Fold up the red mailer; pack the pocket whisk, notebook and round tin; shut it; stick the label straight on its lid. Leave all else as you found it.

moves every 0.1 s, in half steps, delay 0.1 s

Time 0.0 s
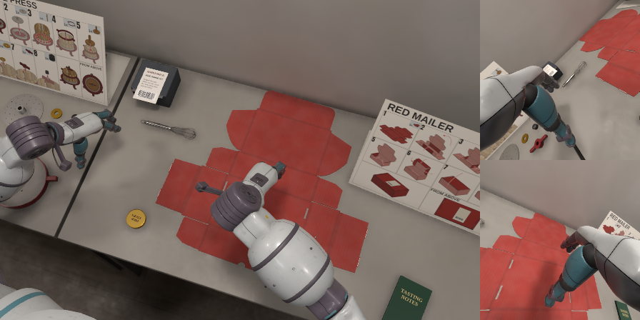C568 R505809353500600500559500581119t521486652i530630654m506630655e563784247 L391815390499600500442500419119t521514652i530370654m506370654e293830336

hold
R500496500e497506503 L500496500
R500486500e493518507 L500486500e487474498
R500474500e488520508 L500474500e480452496
R499462499e485510508 L499462499e479440495
R499452499501500499500e483500508 L499454499501500499500e483436496
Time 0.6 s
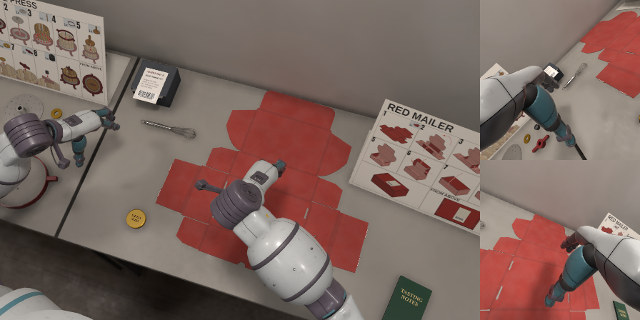C568 R505805353500600500559500581119t521486652i530630654m506630655e561786248 L391811390499600500442500419119t521513652i530370654m506370654e291825336

R500446500e482494510 L500446500e484430501
R500448500e482488510 L500448500e487434501
R501454501e487480506 L500452500e490442498
R499460501e487478504 L500458500e493448498
R499458501e488478505 L500458500e493448498
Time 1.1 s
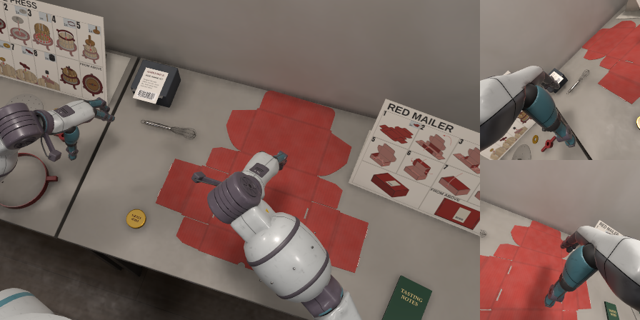C568 R505791353500600501559499581119t521486652i530630654m506630655e557784250 L391797390500600501441500419119t521514652i530370654m506370654e287807336

R500460500e489478502 L500458500e493450498
R500458500e489476502 L500458500e495450497
R500454500e487474504 L500454500e493446498
R500456500e489472502 L500456500e493448498
R500460500e489474502 L500460500e495450497
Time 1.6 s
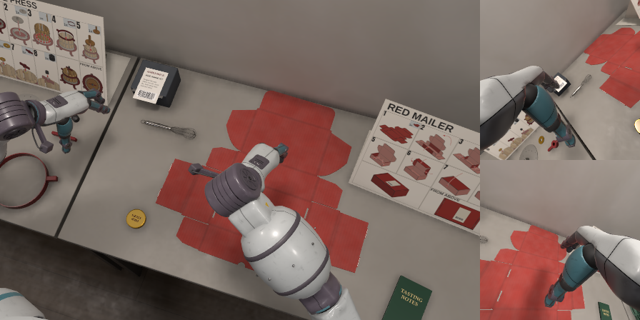C568 R505779353500600501559499581119t521486652i530630654m506630655e554778251 L391785390500600501441500419119t521514652i530370654m506370654e285793336

R500458500e486474502 L500458500e493448495
R500456500e486472502 L499454501e493446495
R500456500e484474501 L500456500e493444495
R500458500e483476499 L500458500e492444494
R500462500e480478499 L500462500e490444492
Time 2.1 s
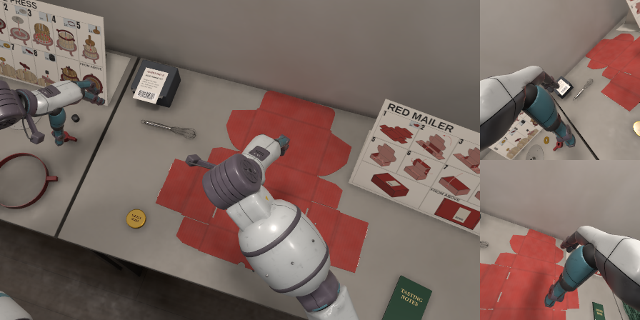C568 R505768353501600501559499581119t521486652i530630654m506630655e550770251 L391774390500600501441500419119t521514652i530370654m506370654e283778335

R500472500e479484495 L500472500e491450490
R500488500e480498496 L500484500e491460490
R500500500499500501500e482514500 L500496500e492476494
Re488518505 L500504500499500501500
hold
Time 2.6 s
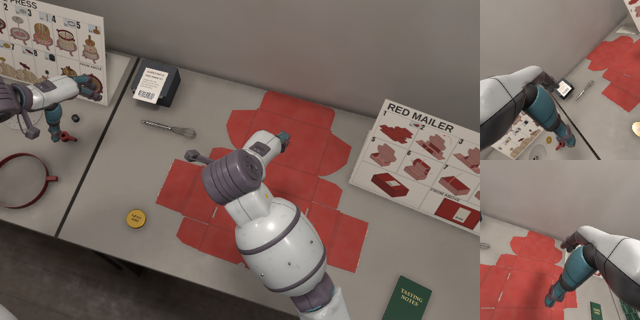C568 R505764353500600500559500581119t521486652i530630654m506630655e545769251 L391769390499600500441500419119t521514652i530370654m506370654e280767333

hold
hold
hold
R500498500 B500498502
B500493505
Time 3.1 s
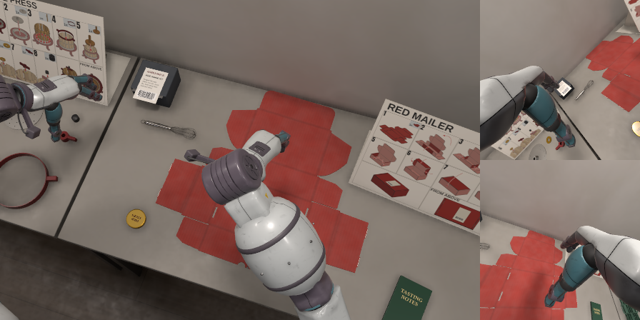C568 R505763353500600500559500581119t521486652i530630654m506630655e545770251 L391769390499600500441500419119t521514652i530370654m506370654e280766333

B500488509
B500483512
B500478515
B500473518
B501470521
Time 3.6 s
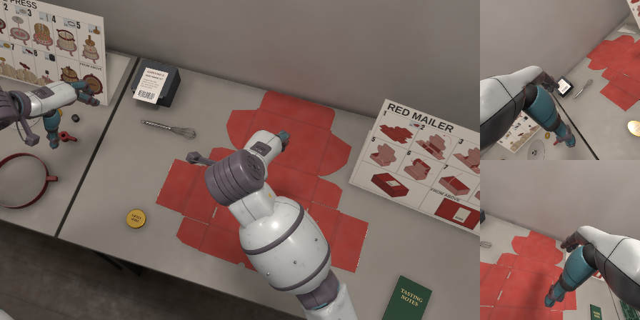C568 R505763353500600500555500583119t521486652i530630654m506630655e549770252 L390769385499600500445500417119t521514652i530370654m506370654e282766325

B501467523
B501465525
B501464526
B501463527
B501463527
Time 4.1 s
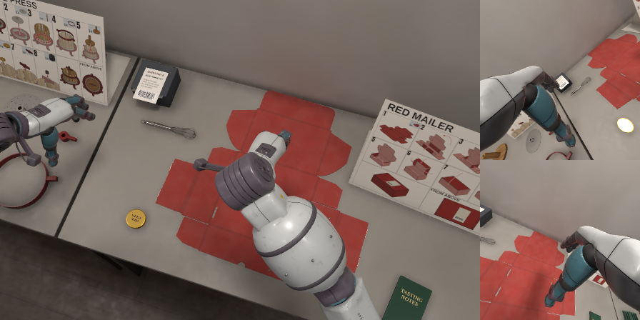C568 R508763352500600500547500588119t521486652i530630654m506630655e560770256 L390769374499600500453500412119t521514652i530370654m506370654e287766305

B501464526
B500465524
B500467523
B501470521
B501474519
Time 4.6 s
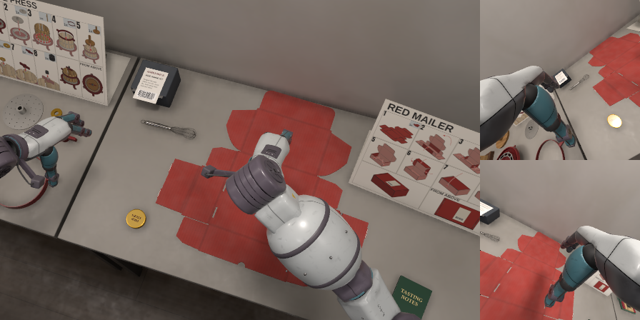C568 R510763351500600500539500592119t521486652i530630654m506630655e570770261 L391769362499600500461500408119t521514652i530370654m506370654e295766283

B500478516
B500483512
B500488509
B500493505
hold
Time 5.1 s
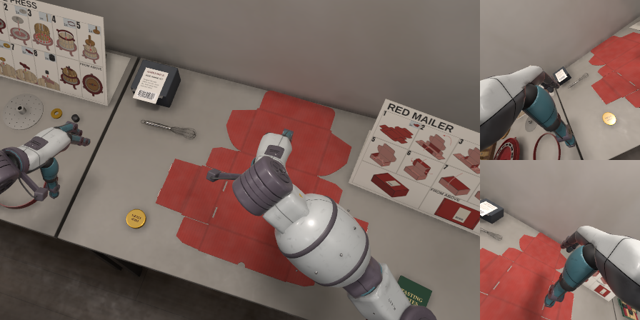C568 R511763351500600500535500594119t521486652i530630654m506630655e576769264 L391769356499600500466500406119t521514652i530370654m506370654e300766272

hold
hold
hold
hold
hold
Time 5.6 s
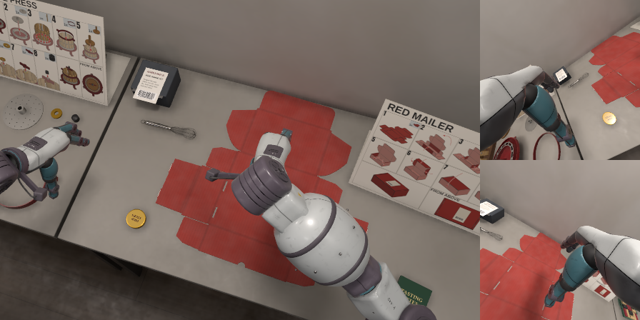C568 R510763351500600500535500594119t521486652i530630654m506630655e577770264 L391769356499600500466500406119t521514652i530370654m506370654e300766271

hold
Li498500500m500515500
Li495500500m500548488
Li493500499m502568459
Li494500499m503555442
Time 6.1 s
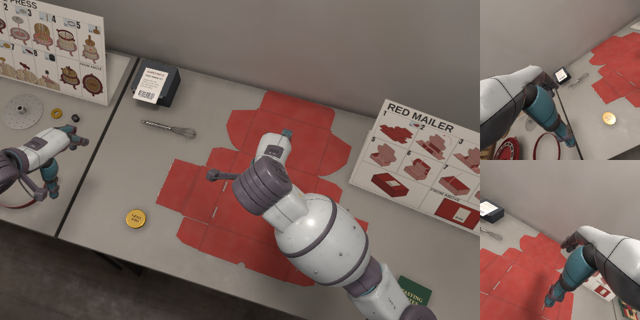C568 R511763351500600500535500594119t521486652i530630654m506630655e577770264 L391769356499600500466500406105t521514652i526371653m506406648e300766271

Lm503525454
hold
Lm500501494
hold
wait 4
Ri498500500m500484500
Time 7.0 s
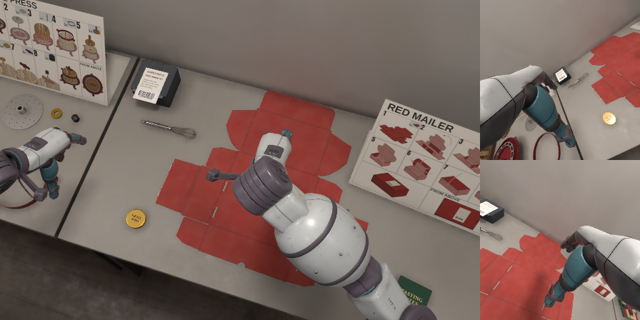C568 R511763351500600500535500594119t521486652i530630654m506630655e577769264 L391769356499600500466500406085t521514652i522371653m508446593e300766271

Ri495500500m500452488
Ri493500499m502432459
Ri494500499m503446442
Rm503475454
hold
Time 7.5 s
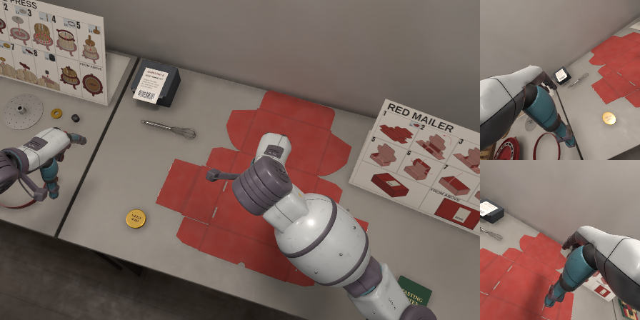C568 R511763351500600500535500594088t521486652i523629653m507560615e577769264 L391769356499600500466500406085t521514652i522371653m508446593e300766271

Rm500499494
hold
hold
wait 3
R506508500500496500500t500501500i500492502e513496491 L508506503500504500500t500499500i500508502
R510514502500490500500t500505501i500488502e525492480 L517514507500510500500t500495501i500512502
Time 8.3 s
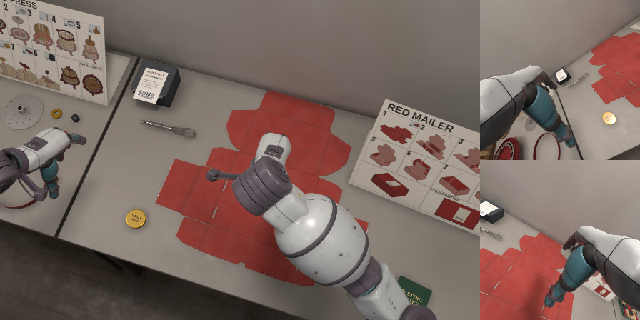C568 R511763351500600500535500594085t521486652i522629653m508554593e577769264 L391769356499600500466500406085t521514652i522371653m508446593e300766271

R515520502501486501500t500508501i500486501e536488471 L523520511501514499500t500492501i500514501
R518524502501484501500t500509501i500489500e534496466 L529522514501516499500t500491501i500511500
R523532501501480501500t500510500i500490500e532512463 L536528516500520497500t500490500i500510500
R525534504503478503500t500510500i500490499e529520458 L540530518500522497500t500490500i500510499
R529542506503474503500t500511500i500489493 L547538522500526497500t500489500i500511493
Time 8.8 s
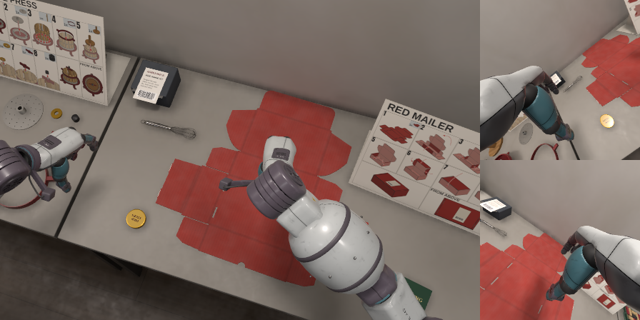C568 R515769352500600501522499598065t522497653i522611654m508554593e584768257 L398774359500600500453500412065t522503653i522389654m508446593e303769274

R534544507503470503500t500511500i501490488 L552540525503530497500t500489500i501510488
R537550505503468503500t500510497i502491484e521542449 L555546526502532496500t500490497i502509484
R537548505504468502500t501510491i501497492 L557544524502532496500t501490491i501503492
R535550506504468502500t502511483i501496493 L554544524502532496500t502489483i501504493
R535548506503468503500t502509484i501497497 L555542526503530497500t502491484i501503497
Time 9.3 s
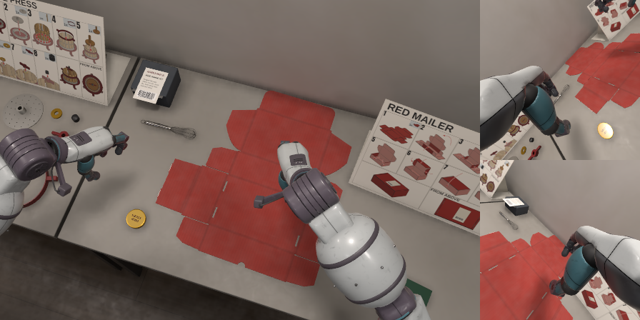C568 R523781353499600503494497600039t522515650i524594638m508554593e590776245 L412785365503600500431502428039t522485650i524406638m508446593e312779282

R534550505503468503500t501504490 L555544526503530497500t501496490
R535548506503468503500t500502498i500501500 L555544526502532496500t500498498i500499500
R535550506503468503500t500504500i501496499m500500498 L555544526500532497500t500496500i501504499m500500498
R535548506503468503500t500500499i500499500m500499500 L555544526502532496500t500500499i500501500m500499500
R535550506503470503500t500499500i500499499m500500501 L555544526502530496500t500501500i500501499m500500501
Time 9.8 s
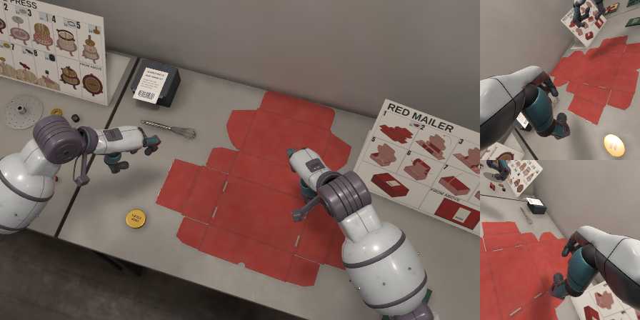C568 R532794355496600504465495593028t524524635i525591635m508555593e594781235 L427797372505600500413505451028t524476635i525409635m509446593e326788290

R535548506503470503500t500500498i500502500m500500501 L555544526503530497500t500500498i500498500m500500501
R534548505503468503500t500501499i500501500 L555542526503532497500t500499499i500499500
R535548506504468502500 L555544526501532499500
R535548506504468502500 L555544526500530497500
R535548506503468503500 L555544526502530496500
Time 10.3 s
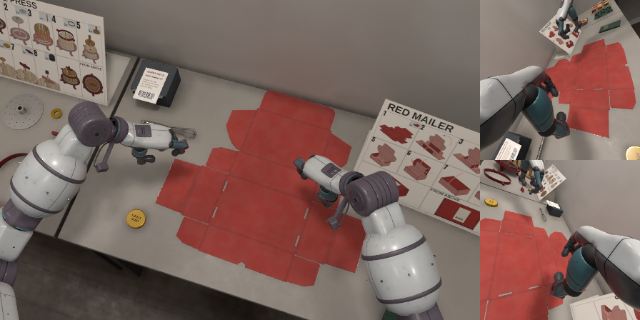C568 R541807356493600505439492579027t524525633i525591635m508554593e595784231 L442809378508600499403507479027t524475633i525409635m508446593e342795299

R534548507501468501500 L555544526503532497500
R534548507503468500500 L555542526501532499500
R532546506503470500500 L555542526501530499500
R532546506501470501500 L554542524503530497500
R532544506501472501500 L551540524503528497500
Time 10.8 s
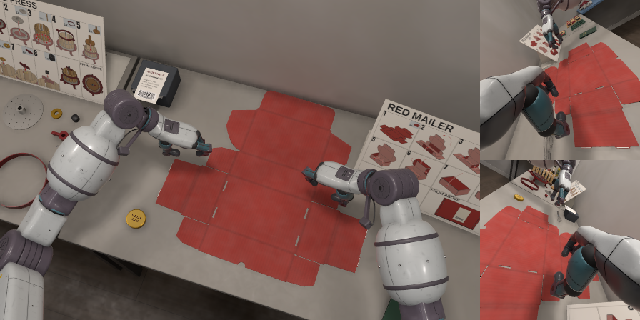C568 R551820358490599505419489557027t524525633i525591635m508554593e592787234 L457821385510599497401510508027t524475633i525409635m508446593e361797308

R529544506503474500500 L545540524501526499500
R525544507501478499500 L537538520501522499500
R521542508501482499500 L529538517501516499500
R515540508500488500500e488498519 L519538515501510499500
R512540508499494499500 L512538513500506500500
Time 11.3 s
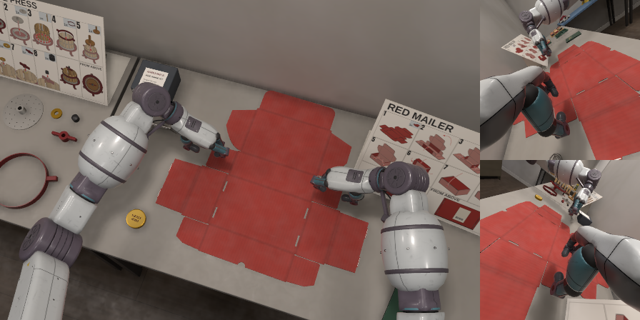C568 R558831359488599505408487537027t524525633i525591635m508554593e586788241 L469832390512599496405512530027t524475633i525409635m508446593e378796314

R511538509500496497500 L509540513501504501500
R508540509 L506540513
R507540507 L502540511
R507534507500500500500 L501534510
R503520506 L500520506
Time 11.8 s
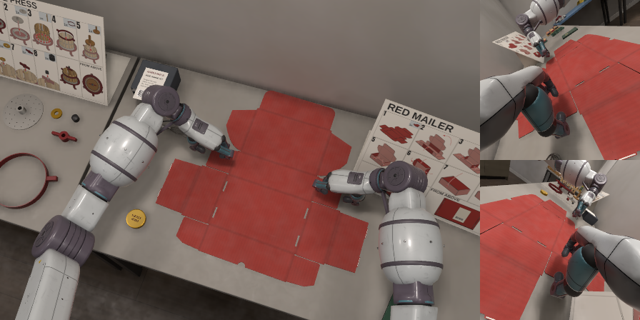C568 R561842361488599504407488534027t524525633i525591635m508554593e583789245 L471842394511599495407512534027t524475633i525409635m508446593e385797315

hold
hold
hold
hold
R501504501 L500506500
